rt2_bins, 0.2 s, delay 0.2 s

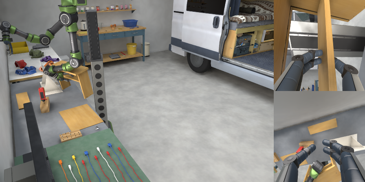R 646 51 510, 0 1 -100, 10 -100 -1, 17, tips 0 -18 146, 12 16 147, -12 17 147. L 139 35 228, -99 -12 -10, 10 -1 -99, 8, tips 0 25 147, 12 1 142, -12 0 140. Base. Camera -14 2208 1045, -21 -88 -43, -97 24 -1

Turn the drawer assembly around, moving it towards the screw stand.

0 127 130 128 128 128 128 219 128 128 128 128 128 128 128 128 128 128 129 128 128 128 128 255 128 128 128 128 128 128 128 128 128 116 164 136
